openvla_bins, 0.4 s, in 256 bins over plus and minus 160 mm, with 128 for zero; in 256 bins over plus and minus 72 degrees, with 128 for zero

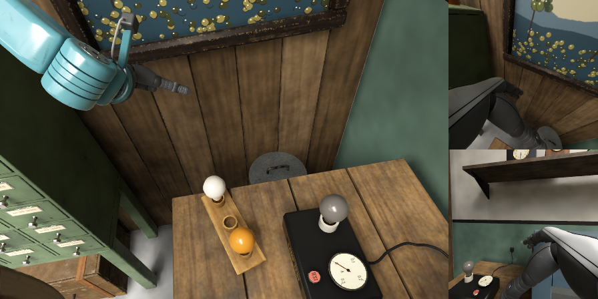R 44 312 241, 39 -21 90, 86 -28 -44, 96, tips 15 -12 123, 21 106 124, 4 106 125. L -115 -127 570, 69 6 72, 68 28 -68, 96, tips 15 12 123, 21 -106 124, 4 -106 125. Camera 724, -12 -63 -77

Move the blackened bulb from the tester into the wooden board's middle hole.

128 128 128 128 128 128 255 128 128 128 128 128 128 128 128 128 149 178 142 69 138 98 255 128 128 128 128 128 128 128 128 128
